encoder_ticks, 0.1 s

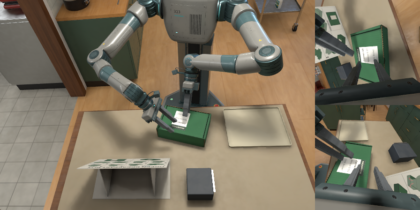R joints 73 27 -76 88 -83 62 -35, 661 32 133, 0 64 -76, 100 -1 0, 50. L joints 96 26 -111 132 -132 85 23, 562 80 124, 57 0 -82, -82 1 -57, 50. Torso joints 750. Base. Camera 1315 251 1138, -58 -25 -77, -28 96 -10
2883,2353,1185,3053,1099,2749,1646,50,3140,2340,783,3548,546,3011,2307,50,750,0,0,2048

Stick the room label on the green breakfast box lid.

2900,2433,1200,3140,1128,2769,1664,52,3186,2448,785,3557,595,2953,2209,50,750,0,0,2048
